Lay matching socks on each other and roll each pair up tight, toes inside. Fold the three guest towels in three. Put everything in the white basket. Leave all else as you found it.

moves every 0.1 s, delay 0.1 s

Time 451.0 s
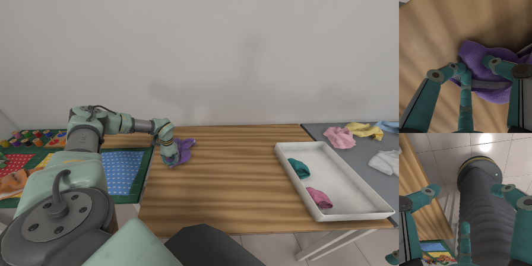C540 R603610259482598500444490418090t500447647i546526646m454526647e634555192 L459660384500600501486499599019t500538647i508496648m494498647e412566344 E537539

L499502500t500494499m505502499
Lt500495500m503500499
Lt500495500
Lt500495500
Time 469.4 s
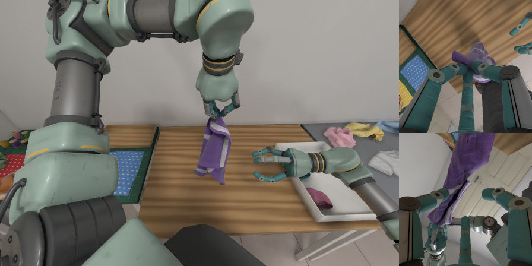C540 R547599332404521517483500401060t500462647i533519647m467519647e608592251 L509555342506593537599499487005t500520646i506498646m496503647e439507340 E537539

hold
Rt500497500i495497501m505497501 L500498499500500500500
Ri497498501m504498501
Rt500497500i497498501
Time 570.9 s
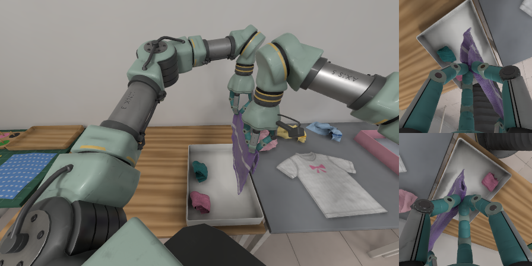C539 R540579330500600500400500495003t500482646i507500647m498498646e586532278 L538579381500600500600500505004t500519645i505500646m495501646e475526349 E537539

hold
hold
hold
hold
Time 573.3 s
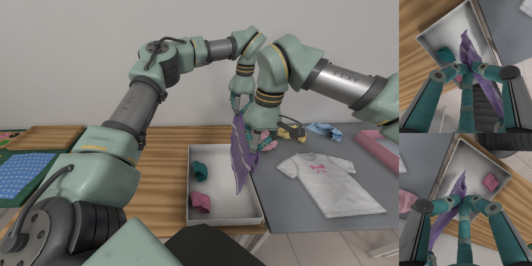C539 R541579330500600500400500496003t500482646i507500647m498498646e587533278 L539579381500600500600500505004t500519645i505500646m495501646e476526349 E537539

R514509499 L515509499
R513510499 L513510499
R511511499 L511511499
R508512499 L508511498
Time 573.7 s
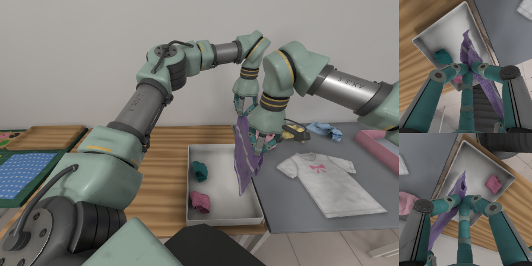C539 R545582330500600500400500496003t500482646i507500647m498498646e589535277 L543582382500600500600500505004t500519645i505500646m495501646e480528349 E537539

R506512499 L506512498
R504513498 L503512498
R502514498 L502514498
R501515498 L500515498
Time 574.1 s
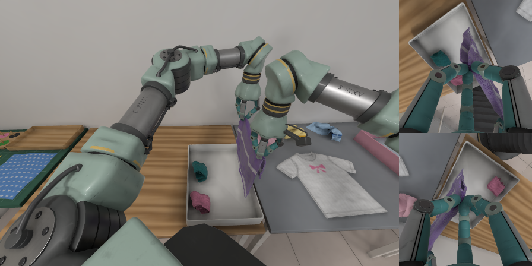C539 R548586331500600500400500496003t500482646i507500647m498498646e591537277 L545586382500600500600500505004t500519645i505500646m495501646e482531349 E537539

R500516498 L500516498
R499516498 L499516498
R499516498 L499516498
R498515498 L497515498
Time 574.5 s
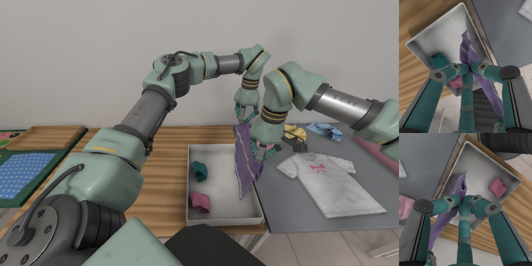C539 R548592331500600500400500496003t500482646i507500647m498498646e592541277 L545592382500600500600500505004t500519645i505500646m495501646e482534350 E537539

R496514498 L496514498
R493514498 L493513497
R490513498 L491513497
R489512498 L488512498
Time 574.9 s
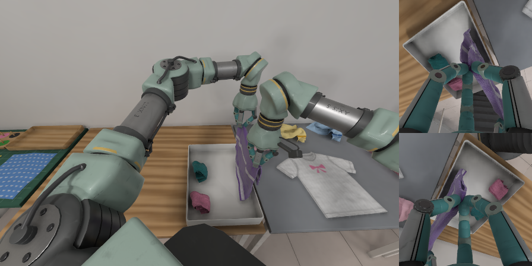C539 R547597331500600500400500495003t500482646i507500647m498498646e592545278 L544597382500600500600500505004t500519645i505500646m495501646e480537351 E537539

R488512498 L487512498
R488512498501500501500 L487512497
R488512497 L488511497
R488511497 L489511497
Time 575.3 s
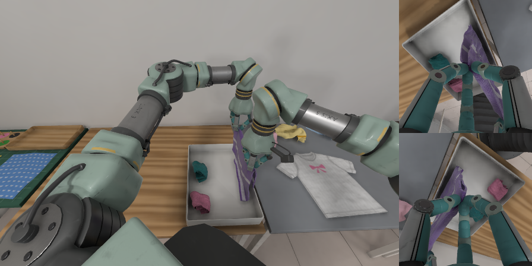C539 R543601331500600500400500495003t500482646i507500647m498498646e590548279 L541601381500600500600500505004t500519645i505500646m495501646e476539352 E537539

R489510497 L489510498
R492507498500500500500 L492507498
L495503498
hold
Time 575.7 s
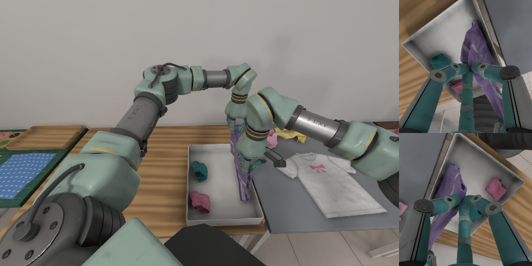C539 R540605330500600500400500495003t500482646i507500647m498498646e589551280 L537605381500600500600500505004t500519645i505500646m495501646e473541353 E537539

hold
hold
hold
R496502498 L496502498500501500500
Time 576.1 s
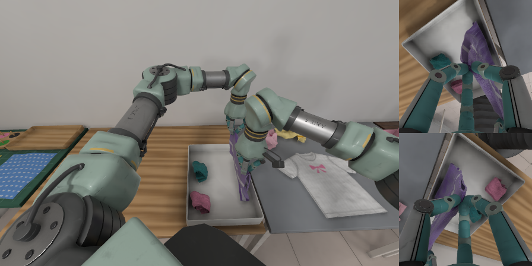C539 R539605330500600500400500495003t500482646i507500647m498498646e589551280 L537605381500600500600500505004t500519645i505500646m495501646e472541353 E537539

R492506498 L492506498
R488510498 L488509498
R487511498 L487510498
R487510498 L487510498
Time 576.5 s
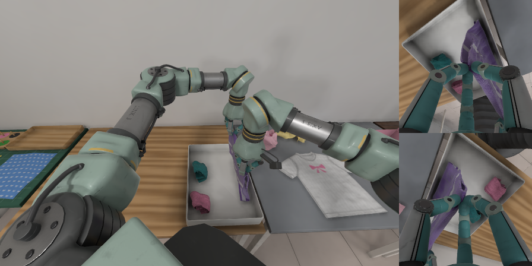C539 R537607330500600500400500495003t500482646i507500647m498498646e587552281 L535607381500600500600500504004t500519645i505500646m495501646e470542354 E537539

R488510498 L487510497
R488510497 L488510497
R488511497 L488510498
R488511497 L487510498
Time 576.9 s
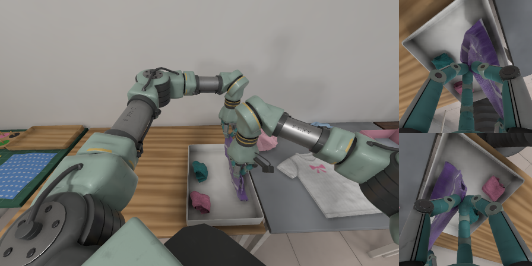C539 R534610330500600500400500495003t500482646i507500647m498498646e585555282 L532610381500600500600500504004t500519645i505500646m495501646e466544354 E537539

R488511498 L487511498
R488510498 L487511498
R487510498 L488511498
R488510498 L488510498
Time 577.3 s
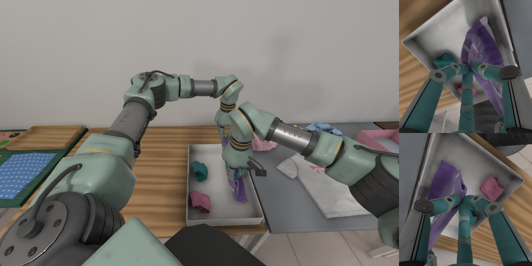C539 R530614330500600500400500495003t500482646i507500647m498498646e583558283 L528614381500600500600500504004t500519645i505500646m495501646e462546354 E537539

R488511498 L488510498
R488511498 L488510498
R488511498 L488511497
R488511498 L488511498
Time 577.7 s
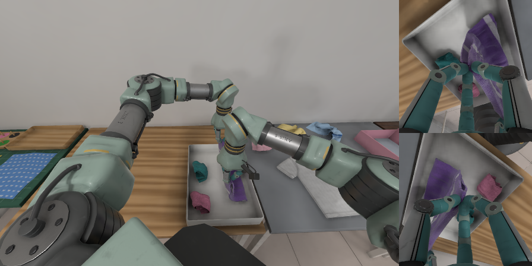C539 R526618330500600500400500495003t500482646i507500647m498498646e580560284 L524618381500600500600500504004t500519645i505500646m495501646e459548355 E537539

R488511498 L488511498
R488511498 L488510498
R488511497 L488510498
R488511497 L487510498
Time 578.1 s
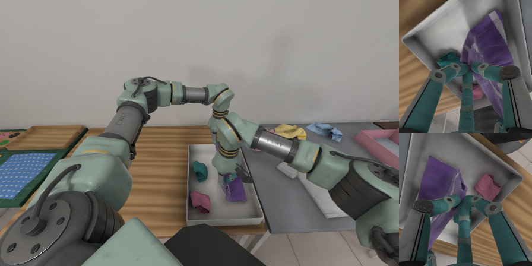C539 R522622330500600500400500495003t500482646i507500647m498498646e577563285 L520622381500600500600500504004t500519645i505500646m495501646e456550355 E537539

R488510498 L488511497
R489510498 L489510497
R490509498 L490509498
R492508498 L491507498
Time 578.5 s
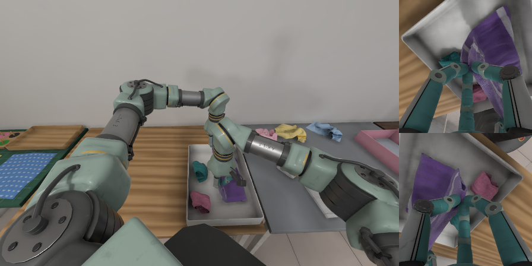C539 R519625329500600500400500495003t500482646i507500647m498498646e574566285 L517625380500600500600500504004t500519645i505500646m495501646e452552354 E537539

R494506498 L493506498
R496503498
hold
hold
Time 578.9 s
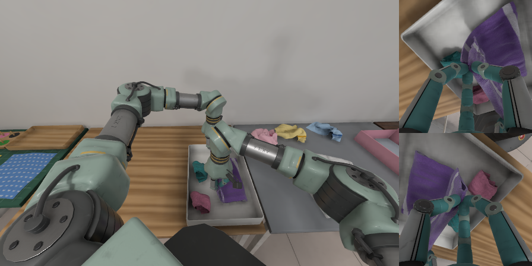C539 R517626328500600500400500496003t500482646i507500647m498498646e573565285 L515626379500600500600500504004t500519645i505500646m495501646e451552353 E537539

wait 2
R501496499 L501496499
R503494499 L503493499
R505490499 L505489499
R508487498 L507487498
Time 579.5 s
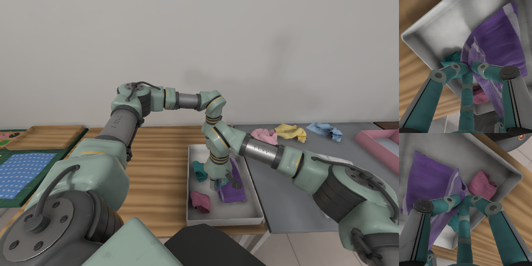C539 R516628329500600500400500495003t500482646i507500647m498498646e572567286 L514628380500600500600500504004t500519645i505500646m495501646e450554354 E537539

R509485498e506494499 L509485498
R510483499e506493499 L510483498
R511483499 L511482499
R511482499 L511481499
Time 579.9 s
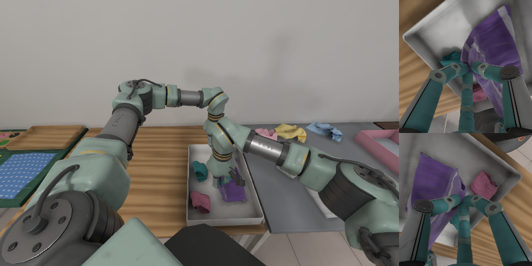C539 R519624329500600500400500495003t500482646i507500647m498498646e574565285 L517624380500600500600500504004t500519645i505500646m495501646e452552354 E537539

R512483499 L511482499
R512483499 L512483499
R512483499 L512483499
R512483499 L513482499
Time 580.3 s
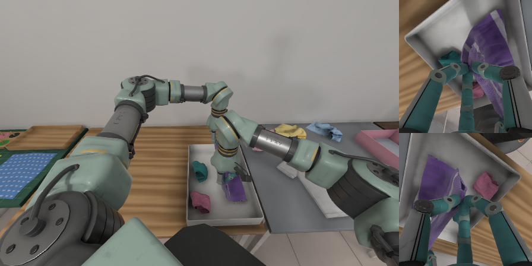C539 R522619330500600500400500495003t500482646i507500647m498498646e577562285 L520619381500600500600500504004t500519645i505500646m495501646e455549355 E537539

R512483499 L512483499
R512483498 L513483499500500499500
R513483499 L513483498
R514483499500500499500 L513483499
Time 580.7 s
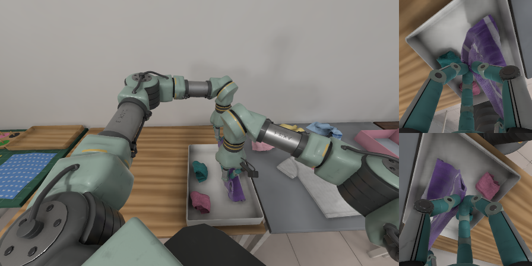C539 R526614330500600500400500495003t500482646i507500647m498498646e580558284 L524614381500600500600500504004t500519645i505500646m495501646e459546354 E537539

R514484499 L513483498
R513484498 L514484499
R514484498 L514484499
R514484498 L514484499
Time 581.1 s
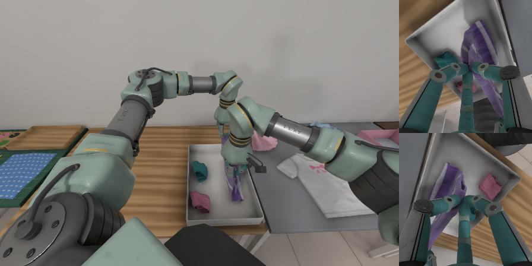C539 R530609330500600500400500495003t500482646i507500647m498498646e582554283 L528609381501600500600499504004t500519645i505500646m495502646e462544354 E537539

R514485499 L514484499501500500500
R514485499 L514484498
R514485499 L514485498
R515485499 L514485498
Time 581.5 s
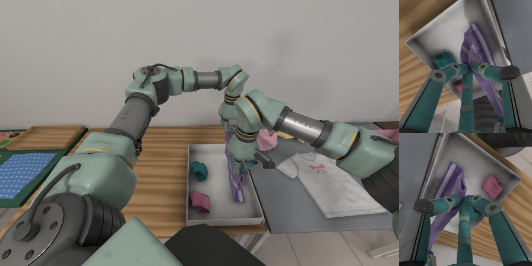C539 R534605330500600500400500495003t500482646i507500647m498498646e585551282 L532605381501600500600499504004t500519645i505500646m495502646e467541354 E537539

R515485499 L515485499
R515485499 L515485499
R515486499 L515485499
R515486499 L515485498
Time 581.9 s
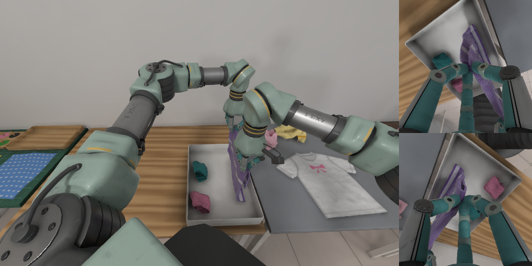C539 R539601330500600500400500495003t500482646i507500647m498498646e588548280 L537601381501600500600499504004t500519645i505500646m495502646e471539353 E537539

R515486499 L515486499
R516486499 L515486499
R516486499 L515486499
R516487498 L516486498
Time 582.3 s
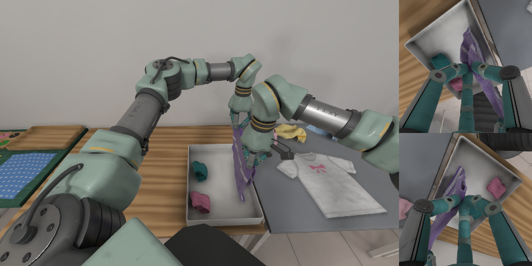C539 R543597331500600500400500495003t500482646i507500647m498498646e590545279 L541597382501600500600499504004t500519645i505500646m495502646e476537352 E537539

R515487498 L515487498
R514489498 L514489498
R512490499 L511490499
R510492499 L509492498
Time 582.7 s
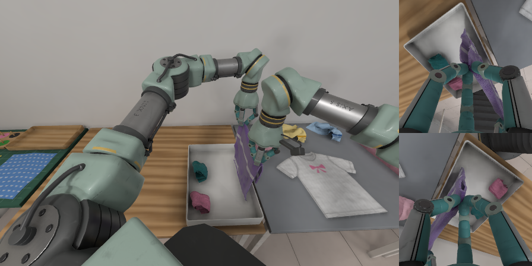C539 R548593331500600500400500495003t500482646i507500647m498498646e593542277 L546593382501600500600499504004t500519645i505500646m495502646e482535350 E537539

L506494498
hold
hold
L500498498
